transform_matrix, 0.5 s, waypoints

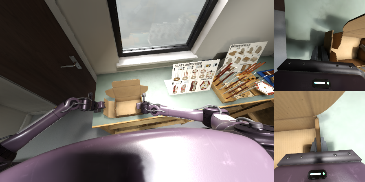R 451 -100 25, 54 0 -84, -1 -100 0, 9. L 441 217 76, 27 -27 -92, 0 -96 28, 10. Base. Head -8 58. Camera 122 -8 788, 52 -7 -85, -14 -99 0
right matrix: 0.843 -0.009 0.538 0.451 -0.009 -1.000 -0.002 -0.100 0.538 -0.003 -0.843 0.025; gripper: 0.009
left matrix: 0.963 0.000 0.270 0.441 0.076 -0.960 -0.271 0.217 0.259 0.281 -0.924 0.076; gripper: 0.010
base: 0.000 0.000 0.000
head: -0.140 1.013

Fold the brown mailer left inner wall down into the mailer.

right matrix: 0.838 -0.014 0.545 0.452 -0.013 -1.000 -0.005 -0.098 0.545 -0.003 -0.838 0.024; gripper: 0.000
left matrix: 0.940 0.000 0.340 0.440 0.000 -1.000 -0.001 0.183 0.340 0.001 -0.940 0.104; gripper: 0.058
base: 0.000 0.000 0.001
